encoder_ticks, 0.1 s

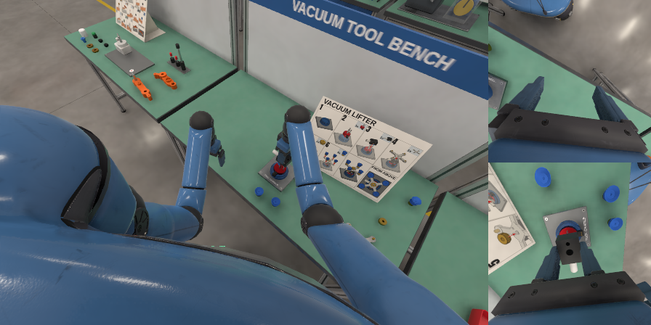R joints -29 36 70 0 -106 -39, 568 52 157, -1 0 -100, -93 37 1, 40. L joints 18 9 104 0 -113 -18, 461 337 120, 0 0 -100, 0 100 0, 94. Torso joints 741. Base. Camera 94 28 851, 47 20 -86, 39 -92 0
1722,2454,2841,2050,845,1599,40,2248,2149,3236,2047,759,1847,94,741,0,0,2048

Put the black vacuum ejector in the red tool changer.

1719,2466,2812,2049,867,1591,0,2248,2148,3237,2048,759,1848,94,741,0,0,2048
